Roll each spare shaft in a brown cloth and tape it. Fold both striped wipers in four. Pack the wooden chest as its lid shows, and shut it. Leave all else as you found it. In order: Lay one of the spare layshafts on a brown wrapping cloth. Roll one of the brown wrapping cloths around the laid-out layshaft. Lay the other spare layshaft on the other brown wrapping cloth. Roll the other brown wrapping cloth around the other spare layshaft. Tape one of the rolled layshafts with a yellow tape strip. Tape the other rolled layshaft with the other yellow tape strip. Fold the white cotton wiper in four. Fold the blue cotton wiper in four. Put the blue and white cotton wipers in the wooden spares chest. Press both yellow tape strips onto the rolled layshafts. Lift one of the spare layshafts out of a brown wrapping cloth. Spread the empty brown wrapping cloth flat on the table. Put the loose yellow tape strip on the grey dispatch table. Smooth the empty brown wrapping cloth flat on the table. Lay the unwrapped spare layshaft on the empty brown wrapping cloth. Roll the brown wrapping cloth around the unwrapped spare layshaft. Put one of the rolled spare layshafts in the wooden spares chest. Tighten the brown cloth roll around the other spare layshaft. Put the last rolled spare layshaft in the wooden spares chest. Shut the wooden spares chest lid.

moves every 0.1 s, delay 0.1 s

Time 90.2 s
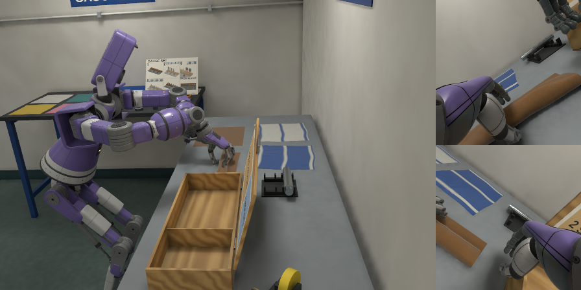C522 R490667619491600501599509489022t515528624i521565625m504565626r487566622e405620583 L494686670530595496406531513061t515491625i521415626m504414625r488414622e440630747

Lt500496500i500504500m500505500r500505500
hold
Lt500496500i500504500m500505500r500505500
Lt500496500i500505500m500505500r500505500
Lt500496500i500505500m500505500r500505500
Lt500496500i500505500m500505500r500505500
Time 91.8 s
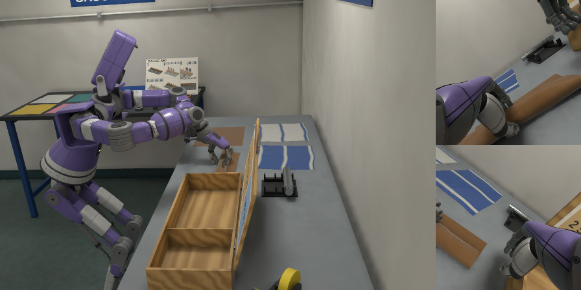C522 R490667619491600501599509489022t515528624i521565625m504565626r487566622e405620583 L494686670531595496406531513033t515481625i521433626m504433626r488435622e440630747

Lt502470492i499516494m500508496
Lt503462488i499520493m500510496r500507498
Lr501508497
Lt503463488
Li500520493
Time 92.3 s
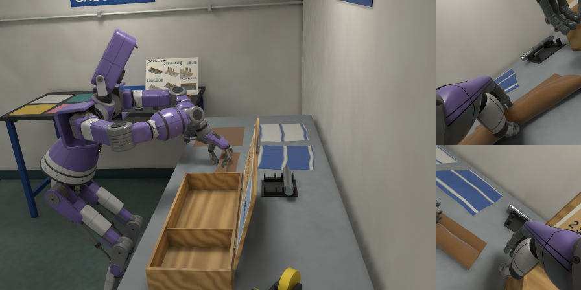C522 R490667619491600501599509489022t515528624i521565625m504565626r487566622e405620583 L494686670531595496406531514032t515481625i521434626m504434625r487436623e440630747

Lt503462488i499521493m501510497r500506498
Li499521493
hold
Lt503462487i500522492m500511496
hold
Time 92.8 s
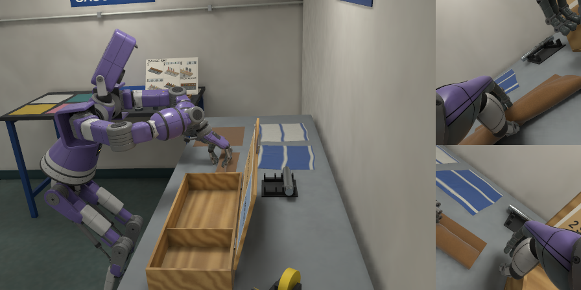C522 R490667619491600501599509489022t515528624i521565625m504565626r487566622e405620583 L494685670531595496406531514031t516480625i521434626m504434625r487437622e440630747

hold
hold
Li499522493
Lt503462487
hold
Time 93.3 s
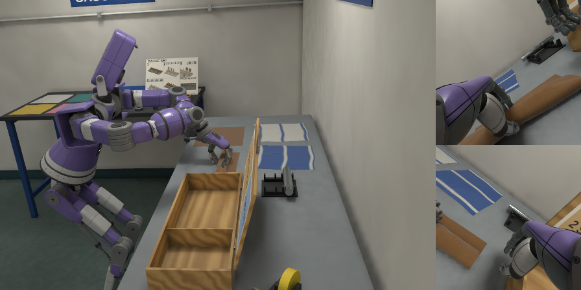C522 R490667619491600501599509489022t515528624i521565625m504565626r487566622e405620583 L494685670531595496406531514030t516480625i522434626m504435625r487438622e440630748

Lt503462487i498523492m501511496
hold
hold
L500506500500500501500t502468490i500520493m500509497
L500508501t501476493i501516495m500508498r501502499
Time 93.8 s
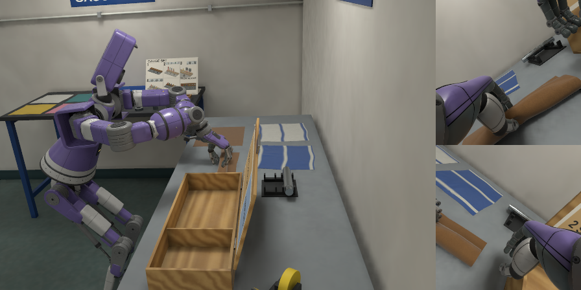C522 R490667619491600501599509489022t515528624i521565625m504565626r487566622e405620583 L494684669531595495406532514023t516474624i519436626m504436625r487440621e440630748

Lt500483496i501513497m500506499r500501500
L500509501t500489498i500510498m500505499
Lt499491498i500509498m500504499r500499500
Lm500505499r501500500
hold
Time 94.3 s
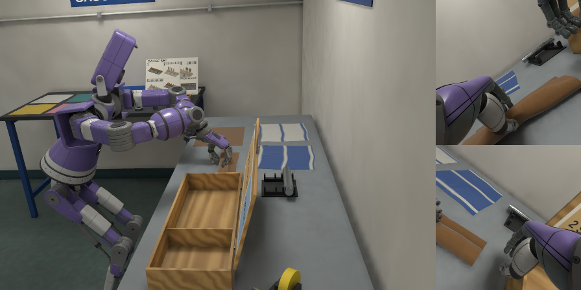C522 R490667619491600501599509489022t515528624i521565625m504565626r487566622e405620583 L494684669531595495406532514024t516475625i521435627m504436626r488440621e440630748

hold
Lr499500500
hold
hold
hold
hold
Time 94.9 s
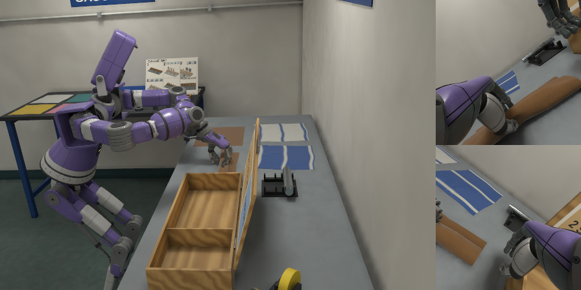C522 R490667619491600501599509489022t515528624i521565625m504565626r487566622e405620583 L494684669532595495406532514025t516475625i521435627m504436626r487439621e440630748

hold
hold
Lt500489498
hold
hold
hold
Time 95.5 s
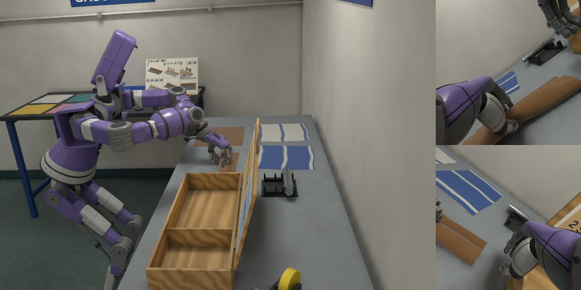C522 R490667619491600501599509489022t515528624i521565625m504565626r487566622e405620583 L494684669532595495406532514025t516475625i521435627m504436626r487439621e440630748

hold
hold
L499508501501500503500
L497507501501500505500
L496507502501500507500
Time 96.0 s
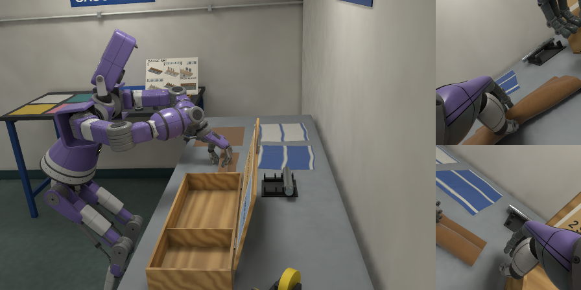C522 R490667619491600501599509489022t515528624i521565625m504565626r487566622e405620583 L494684669531595495406531514026t516476625i521435627m504435626r487439621e440630748

L495507502502499509500
L494507502502499511500
L492506502503500512500
L491506503503500513500
L490507503503500513500
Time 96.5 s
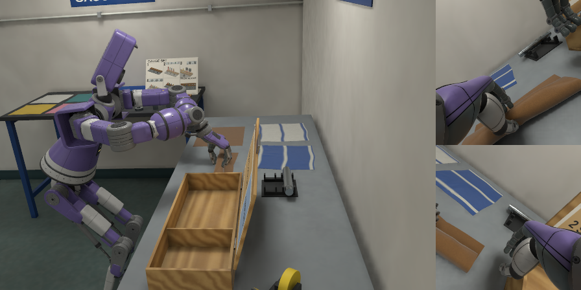C522 R490667619491600501599509489022t515528624i521565625m504565626r487566622e405620583 L491684670518598497403518514026t515476625i521436626m504435626r487439621e440628747

L491507502502499513500
L491507502502499513500
L491507502502499513500e500497497
L490507502503500513500
L491506502503500512500
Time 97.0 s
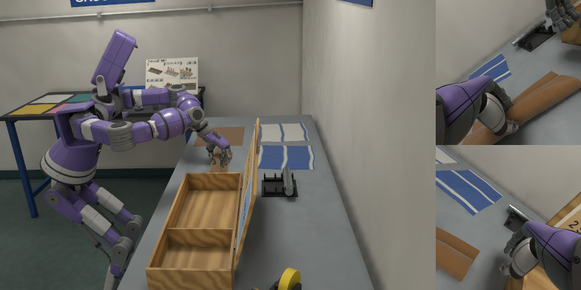C522 R490667619491600501599509489022t515528624i521565625m504565626r487566622e405620583 L486684671495600500401495513027t515478625i521436626m504436626r487439621e440625745

L491506502503500513500
L491506502502499513500
L490506502502499512500
L490506503502500512500
L490506503502500513500
